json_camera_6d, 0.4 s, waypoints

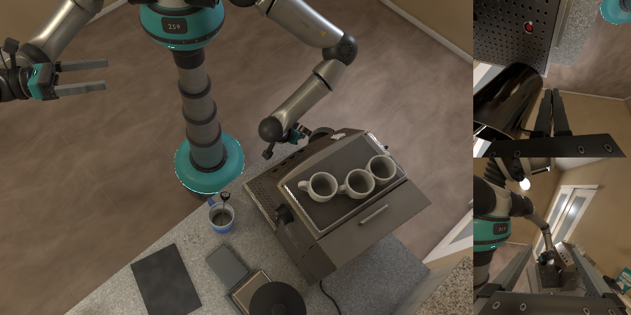R -292 -181 790, 98 -15 13, 20 69 -70, 80. L 208 -74 1186, 50 0 86, -74 -51 44, 3. Camera 1165, -1 -43 -90
{"right": {"position": [-0.292, -0.181, 0.790], "rotation": [-0.013, -0.709, -0.705, 0.200, 0.689, -0.696], "gripper": 0.080}, "left": {"position": [0.208, -0.074, 1.186], "rotation": [-0.438, 0.863, 0.253, -0.744, -0.505, 0.437], "gripper": 0.003}}

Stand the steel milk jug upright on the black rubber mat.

{"right": {"position": [-0.293, -0.181, 0.790], "rotation": [-0.013, -0.709, -0.705, 0.200, 0.689, -0.697], "gripper": 0.080}, "left": {"position": [0.222, -0.089, 1.181], "rotation": [-0.323, 0.837, 0.442, -0.702, -0.525, 0.481], "gripper": 0.000}}
